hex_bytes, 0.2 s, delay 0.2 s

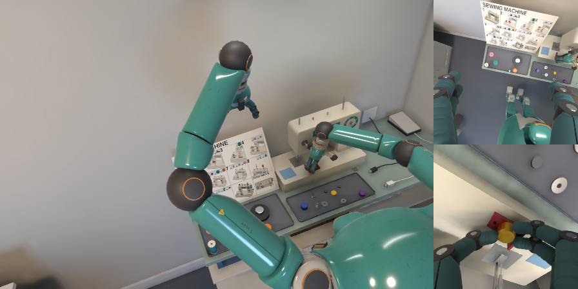R 263 1061 977, -12 99 12, -60 2 -80, 18, tips 0 -18 129, 12 17 130, -12 16 130. L -44 535 690, -14 96 24, 90 2 44, 126, tips 0 75 145, 12 -74 147, -12 -74 147. Base. Camera 1136, -11 65 75, 99 17 0

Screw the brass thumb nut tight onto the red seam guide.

8047FD80078980558FD7D8007D080D80082C807800825807800800800800800800000800800800800800800800800800800800800
